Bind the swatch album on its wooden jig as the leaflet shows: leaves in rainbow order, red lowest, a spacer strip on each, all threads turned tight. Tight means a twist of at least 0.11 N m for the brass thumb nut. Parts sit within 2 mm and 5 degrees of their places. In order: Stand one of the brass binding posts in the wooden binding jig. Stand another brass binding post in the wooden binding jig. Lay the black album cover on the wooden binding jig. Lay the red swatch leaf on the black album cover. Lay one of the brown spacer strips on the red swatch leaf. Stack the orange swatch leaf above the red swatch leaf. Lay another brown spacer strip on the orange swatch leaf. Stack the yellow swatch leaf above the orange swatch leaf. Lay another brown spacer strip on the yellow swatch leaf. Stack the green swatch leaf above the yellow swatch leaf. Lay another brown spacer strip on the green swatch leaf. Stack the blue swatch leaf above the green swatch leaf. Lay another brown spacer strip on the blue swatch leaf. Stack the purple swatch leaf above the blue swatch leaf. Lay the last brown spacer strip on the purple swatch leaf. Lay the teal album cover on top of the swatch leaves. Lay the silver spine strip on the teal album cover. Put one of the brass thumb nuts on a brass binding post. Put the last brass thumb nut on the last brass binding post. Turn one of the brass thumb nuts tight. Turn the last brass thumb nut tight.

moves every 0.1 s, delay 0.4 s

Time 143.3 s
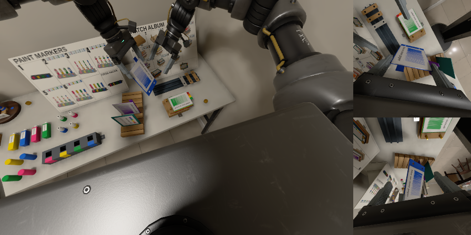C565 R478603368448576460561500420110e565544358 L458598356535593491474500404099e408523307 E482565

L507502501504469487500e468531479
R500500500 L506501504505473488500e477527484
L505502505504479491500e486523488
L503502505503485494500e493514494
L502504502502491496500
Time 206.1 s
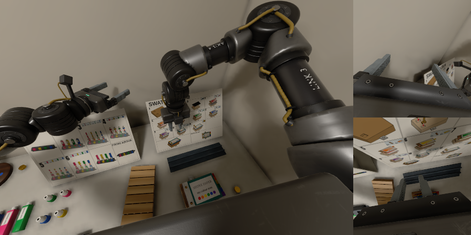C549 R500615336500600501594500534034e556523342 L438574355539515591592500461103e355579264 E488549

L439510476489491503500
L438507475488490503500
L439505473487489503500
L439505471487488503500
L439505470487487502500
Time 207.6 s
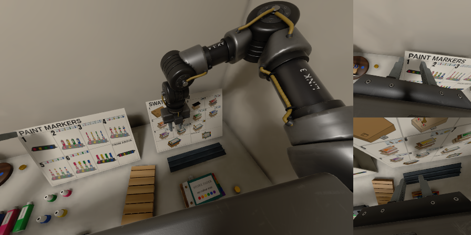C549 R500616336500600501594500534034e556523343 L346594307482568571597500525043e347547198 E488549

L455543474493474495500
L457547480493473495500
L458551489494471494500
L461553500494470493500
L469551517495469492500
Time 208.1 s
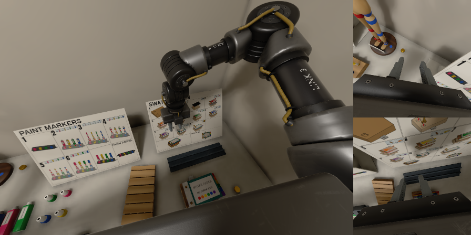C549 R500616336500600501594500534034e556523343 L320612289463580548579499561043e349544194 E488549

L478547531496470492500
L489538539497476493500
L497529539498483495500
L502521530499490497500
L503515519500495499500
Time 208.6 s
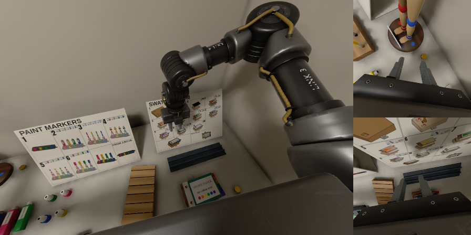C549 R500616336500600501594500534034e556523343 L300639288457589518536499593043e344558215 E488549

L502508509500498500500
L501503504
hold
hold
hold
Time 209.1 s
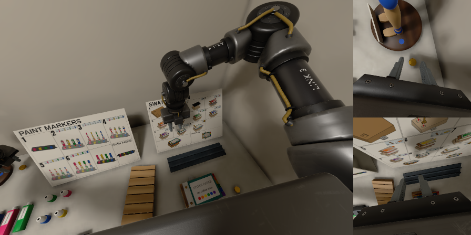C549 R500616336500600501594500534034e556523342 L298652302461592506513500599043e347572243 E488549

hold
L501507501
L501515501
L501520501
L500519501500500500494
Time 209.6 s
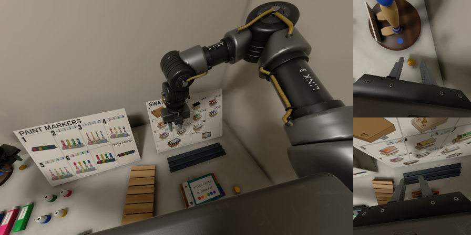C549 R500616336500600501594500534034e556523343 L298652303461592505513500599043e347573245 E488549

L500516500
L501511500
L500505500500500500496
hold
hold
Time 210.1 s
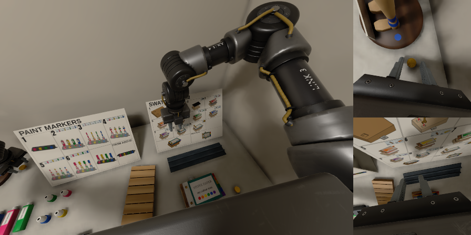C549 R500616336500600501594500534034e556523342 L298661304461592505513500599043e349576247 E488549

L501499500501500500494
hold
L500500499500500500494
hold
L500500500500500500494
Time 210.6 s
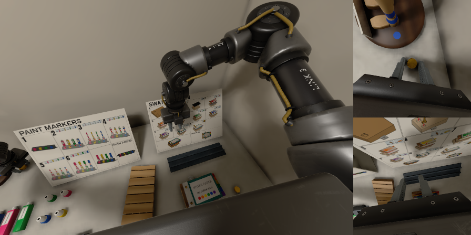C549 R500616336500600501594500534034e556523343 L298663304461592505513500599029e349578248 E488549

hold
L500500500500500500494
hold
hold
L500490500
L500479500
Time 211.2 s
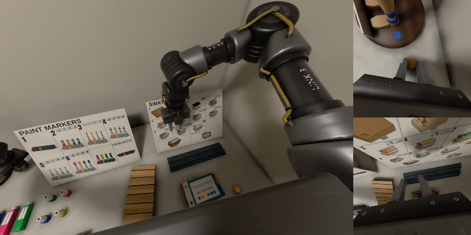C549 R500616336500600501594500534034e556523343 L299663304461592506513499599024e349578247 E488549

L498467498500502501500
L497459495501506504500
L497454488502515509500
L500453482504524512500
L511450482505527511500
L523449485504526508500
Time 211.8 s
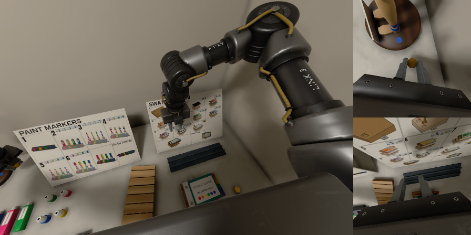C549 R500616336500600501594500534034e556523342 L298653303460591507516499599024e348574245 E488549

L528455492502520504500
L527462497501514502500
L521473500501509500500
L514484500500506499500
L507491500
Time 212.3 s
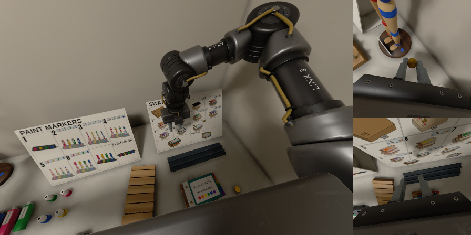C549 R500616336500600501594500534034e556523343 L304627296452582531554500584024e344558217 E488549

hold
hold
hold
hold
hold
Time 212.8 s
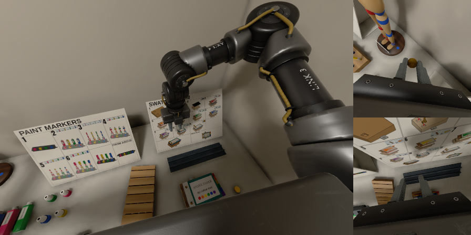C549 R500616336500600501594500534034e556523343 L312616295456582537564500577024e345552209 E488549

B495500497
B485500493
B474500487
B464501482
B454501477
L502498499 B447501475
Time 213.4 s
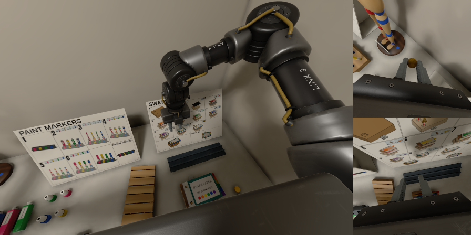C549 R500616336500600501594500534034e556523342 L312617295456582537564500577024e345552208 E488549

B442501473
R500500500 B436502469
B434502468
B433502469
B436502470
